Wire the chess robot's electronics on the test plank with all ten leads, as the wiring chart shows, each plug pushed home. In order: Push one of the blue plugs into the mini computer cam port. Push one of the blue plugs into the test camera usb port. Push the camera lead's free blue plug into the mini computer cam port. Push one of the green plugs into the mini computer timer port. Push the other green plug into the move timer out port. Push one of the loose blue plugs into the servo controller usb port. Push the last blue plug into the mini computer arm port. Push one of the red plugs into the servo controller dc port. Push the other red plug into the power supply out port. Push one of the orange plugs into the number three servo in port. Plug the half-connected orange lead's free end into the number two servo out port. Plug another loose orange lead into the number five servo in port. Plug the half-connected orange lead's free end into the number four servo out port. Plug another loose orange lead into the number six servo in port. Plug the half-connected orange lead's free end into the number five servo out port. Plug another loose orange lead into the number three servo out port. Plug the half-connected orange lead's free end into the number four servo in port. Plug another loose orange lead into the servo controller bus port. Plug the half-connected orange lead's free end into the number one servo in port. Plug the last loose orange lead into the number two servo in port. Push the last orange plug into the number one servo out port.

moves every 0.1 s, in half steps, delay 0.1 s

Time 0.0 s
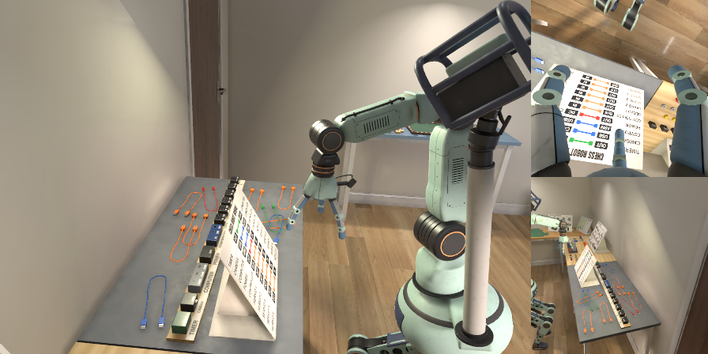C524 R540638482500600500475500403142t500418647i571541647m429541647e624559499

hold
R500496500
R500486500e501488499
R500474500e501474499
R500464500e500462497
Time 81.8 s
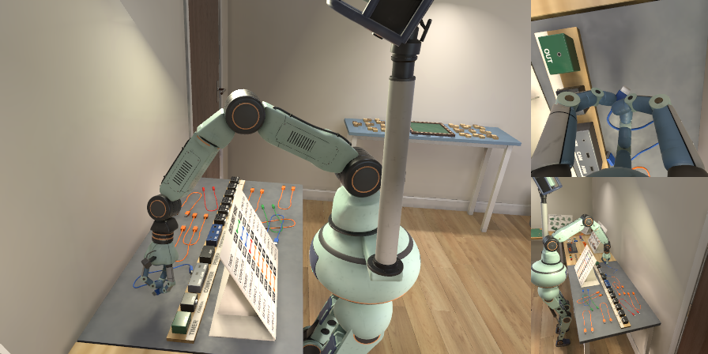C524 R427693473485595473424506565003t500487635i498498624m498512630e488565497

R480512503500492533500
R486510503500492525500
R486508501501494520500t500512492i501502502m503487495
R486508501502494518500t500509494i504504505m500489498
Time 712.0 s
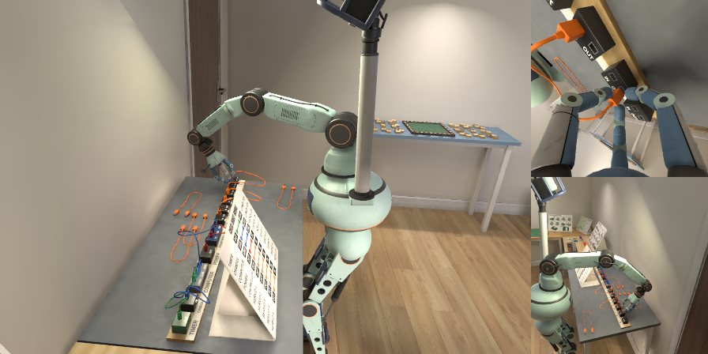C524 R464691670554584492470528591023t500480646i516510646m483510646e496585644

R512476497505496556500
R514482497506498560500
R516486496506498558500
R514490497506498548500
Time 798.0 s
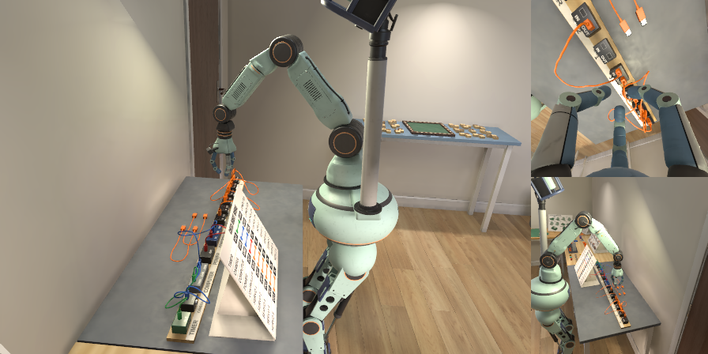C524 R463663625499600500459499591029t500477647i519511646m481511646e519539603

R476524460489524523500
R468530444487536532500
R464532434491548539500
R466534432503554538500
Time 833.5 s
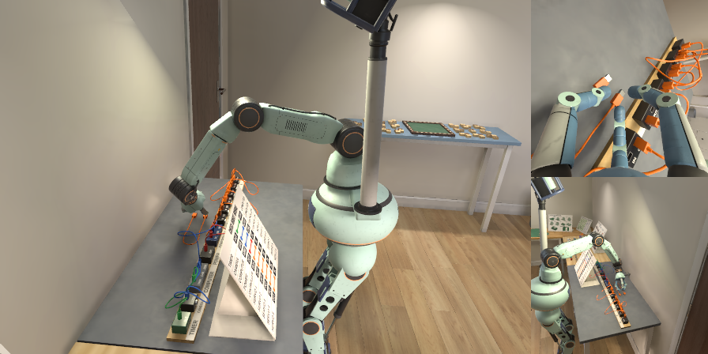C524 R437696602509569572593469519029t500477647i519512647m480512647e487588568

hold
hold
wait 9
R520508506
R537516510
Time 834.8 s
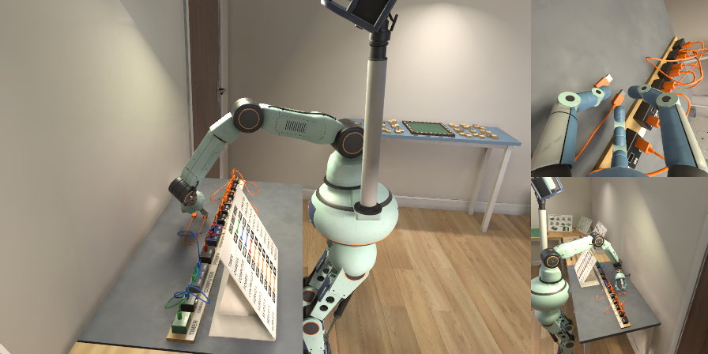C524 R439697603509569572593469519029t500477647i519512647m480512647e487587568

R531522509
R515524505
R505524503
R500520500
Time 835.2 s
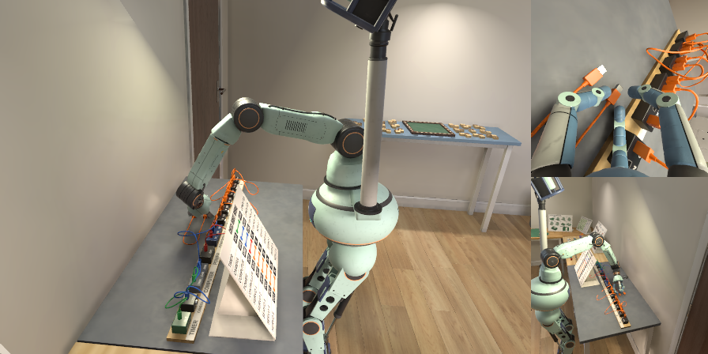C524 R443702604509569572593469519029t500477647i519512647m480512647e487589568

R500512500
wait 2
R500502500m500499500
R500504500
R500504500
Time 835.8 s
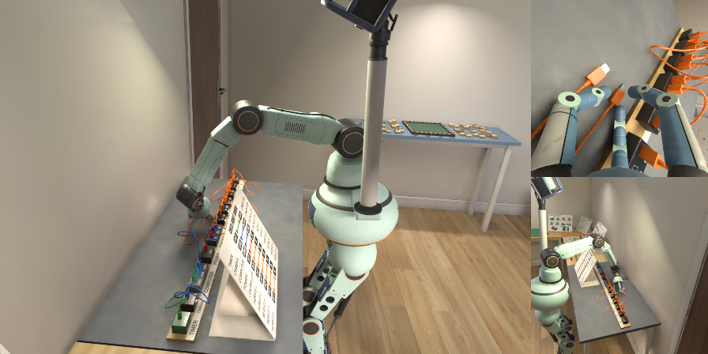C524 R443704604509569572593469519029t500478646i519512647m481512646e487590568

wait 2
Rt500504500i496497500m503497500
R500504500
Rt500504500i496497500m503497500
Rt500504500i495497500m503497500
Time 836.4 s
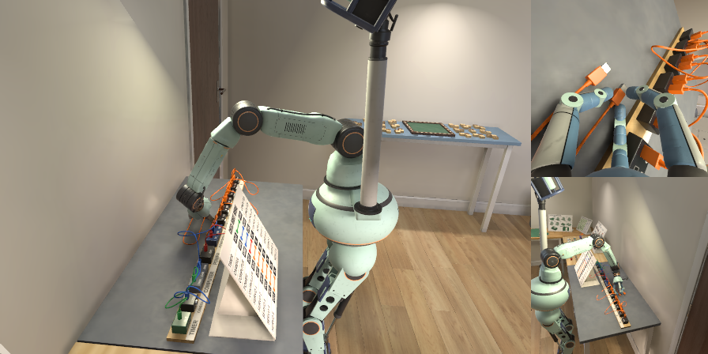C524 R443704604509569572593469519020t500482646i516509647m485510646e487590568

Rt500504500i495498500m503497500
Rt500499500i495498500m499499500
Ri495497500
Ri495497500
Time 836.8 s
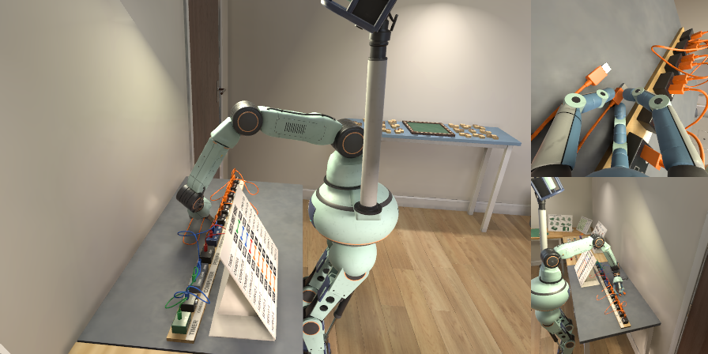C524 R443704604509569572593469519015t500483646i511507647m486509647e487590568

Ri495497499
R500502500i495497499
Rt500501500i498499499m501499500
Rt500504499i495497497m505496498
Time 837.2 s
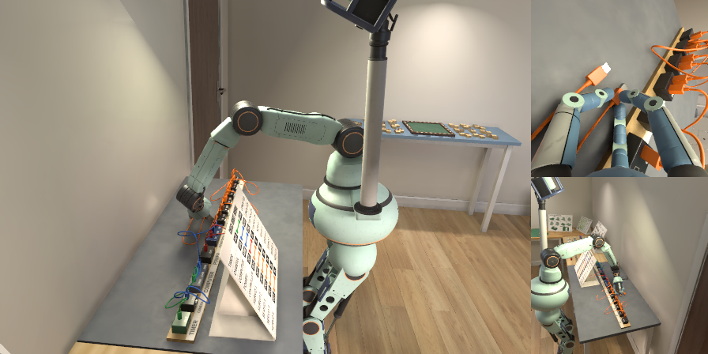C524 R443704604509569572593469519011t500483646i505503646m486509646e487591568

Rt500507497i492495494m509494495
Ri493496495
hold
Rm507495496
Ri495497497
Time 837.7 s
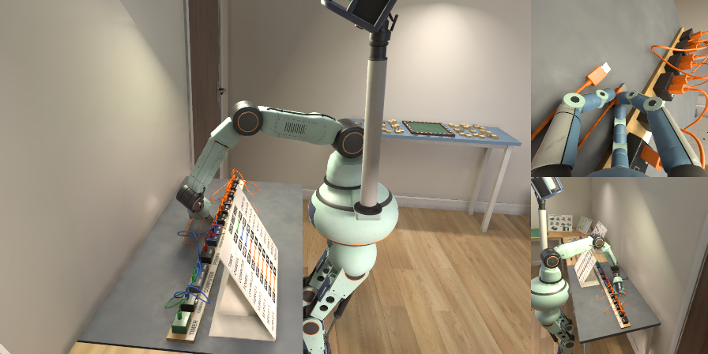C524 R443704604509569572593469519008t500484646i504502644m487509646e487591568

hold
R500504500
hold
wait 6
R500500500t500503499i497498499m503497498
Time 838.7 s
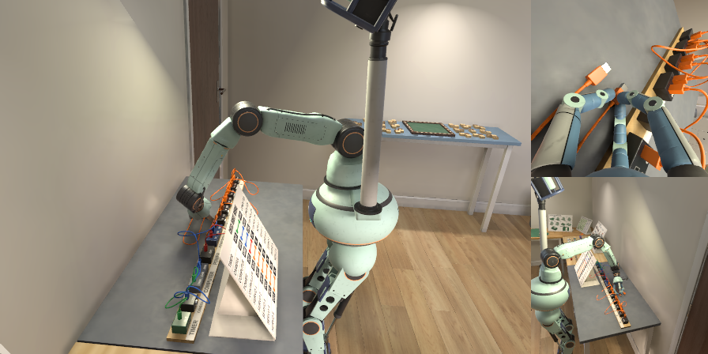C524 R443704604509569572593469519008t500484646i504502644m487509646e487591568

R500496500t500499500i499500500m501500500
Rt500498500i502501500m498501500
Rt500496500i504503500m496502500
Ri505503500
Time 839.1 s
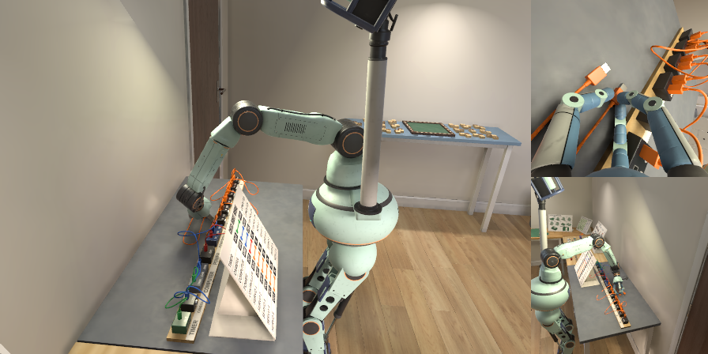C524 R443704604509569572593469519012t500481646i505503644m485510646e487590568

Ri505503501
R501498504t500500501i510505501m499500500
R499498506i509505502
R499502504t500500501m499499501
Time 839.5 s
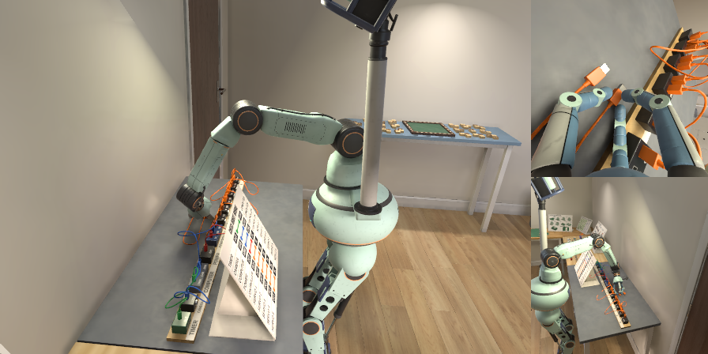C524 R443704605509569572593469519021t500480647i514508645m483511646e487590569

R500506500i504502501m499500501
Rt500499500
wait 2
Rt500504500i496498500m503497500
hold
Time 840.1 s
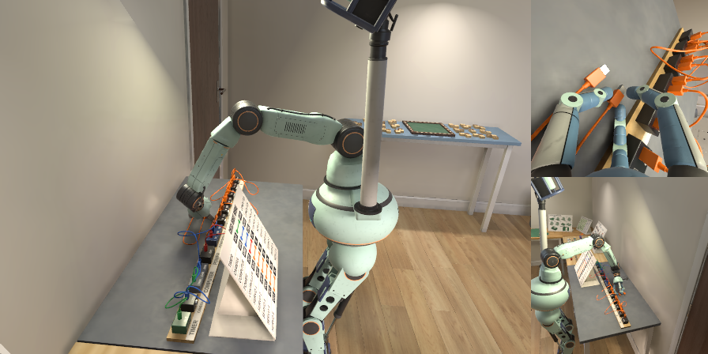C524 R443704605509569572593469519024t500480646i517510646m483511646e487590569

Rt500505500m503497500
R500502500t500499500i496498500m499499500
Rt500499500i496498500
Ri496498500
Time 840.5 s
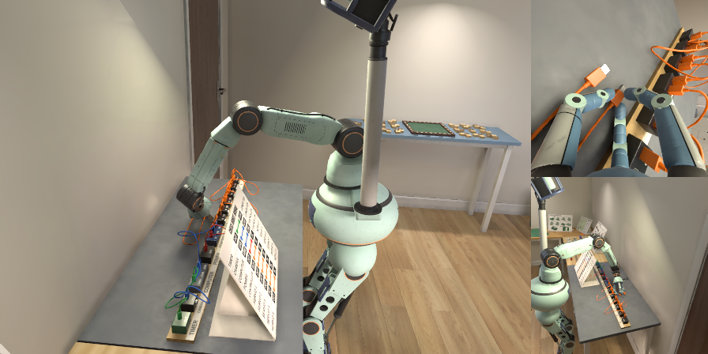C524 R443704605509569572593469519017t500483647i513508647m486510647e487590569

Ri496497500
Ri496497500
Ri496497500
Ri495498500
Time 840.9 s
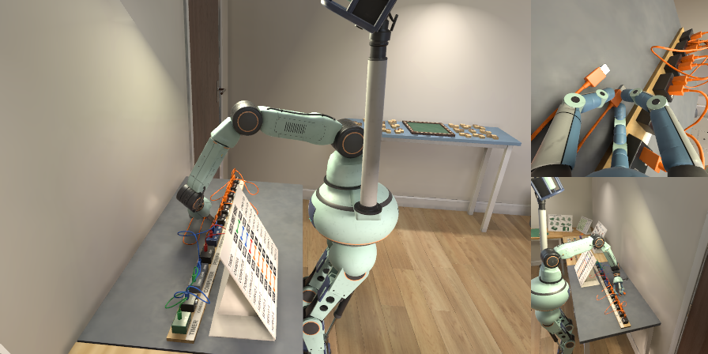C524 R443704605509569572593469519013t500483646i508505647m485510646e487590569

Rt500501500i499500499m500499500
Rt500504499i496498497m504496498
Rt500507497i493496495m508494496
Ri493496495m509494495
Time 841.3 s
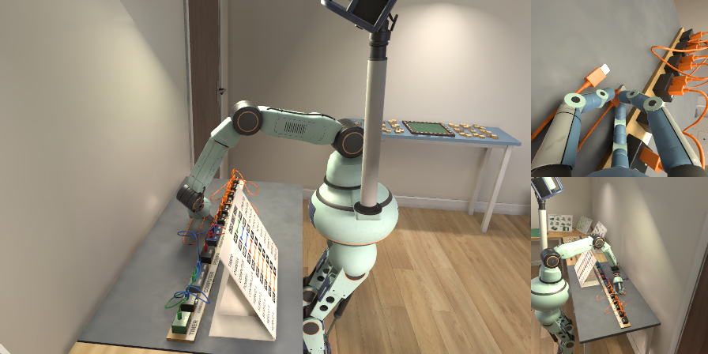C524 R443704605509569572593469519009t500484646i505503645m486509646e487590569

Rt500504498i496498498m505496497
R500502500t500504498i496497497m506495497
Rt500505497i495497497
Rt500506497i494497496m507494496
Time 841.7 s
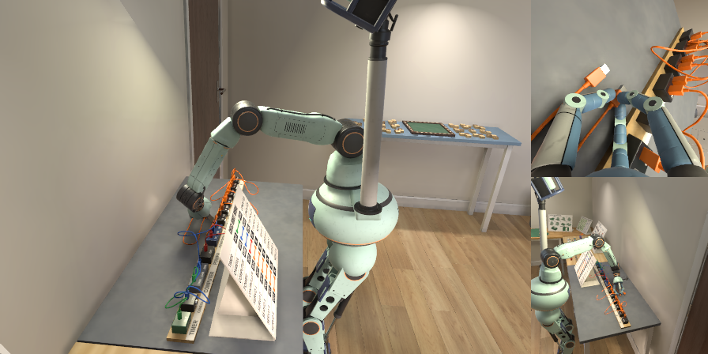C524 R443704605509569572593469519008t500484646i504502645m487509646e487591568

hold
Ri494497497
hold
hold
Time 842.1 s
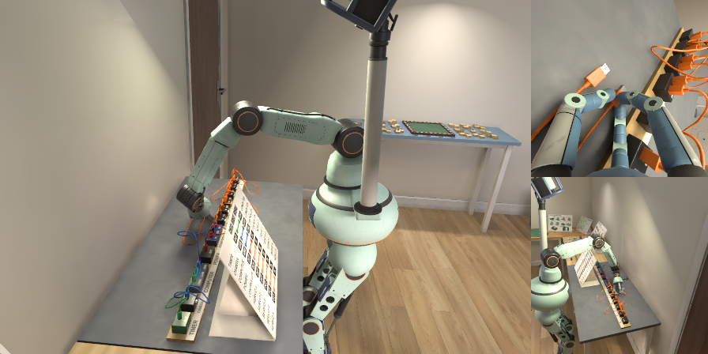C524 R443704605509569572593469519008t500485646i504503644m487509646e487591568

hold
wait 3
R500478500
R500450500
R498424500t500504499i500499500m505495498
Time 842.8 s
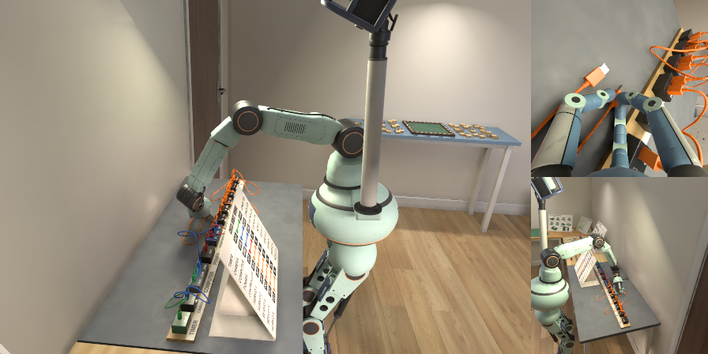C524 R443701605509569572593469519007t500485646i502502644m487509646e488586569

R500416500500502500500i501500500m505495497
R500424500
R500444500t500506497i498499499m506494496
R500470500t500505498i499500500m505494497
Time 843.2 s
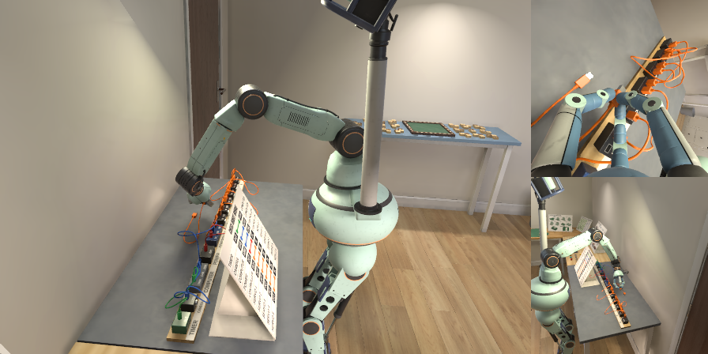C524 R443685605509570571593469519007t500484646i503502644m487509646e492573570

Rm504495497
Rt500504498
hold
hold
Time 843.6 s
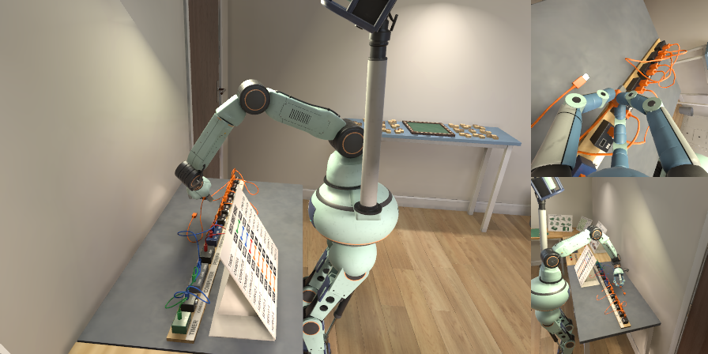C524 R443682605509569571593469518007t500484646i503502644m486509646e492573570

B500499497
B500499494
hold
hold
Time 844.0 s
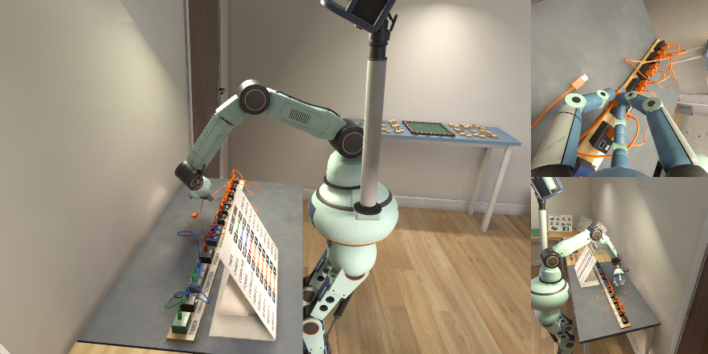C524 R443682606510569571593469517007t500484646i503502644m486509646e492573571

Ri501500500m505494497
hold
hold
hold
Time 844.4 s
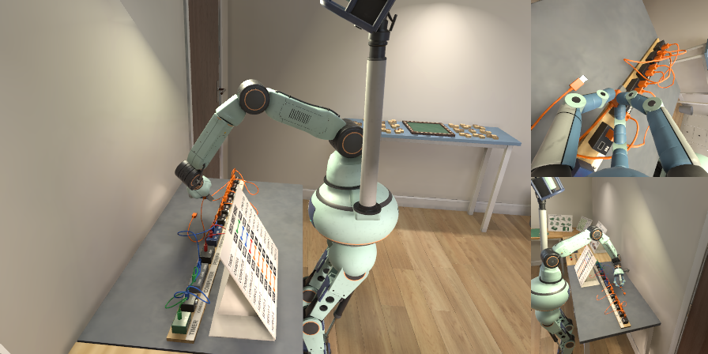C524 R443682606510569571593469517008t500484646i503502644m486509646e492573571

R500504492497484503500
R500506484491464506500
R501506479485452508500
R501508477477446508500t500506497i499500500m506493496
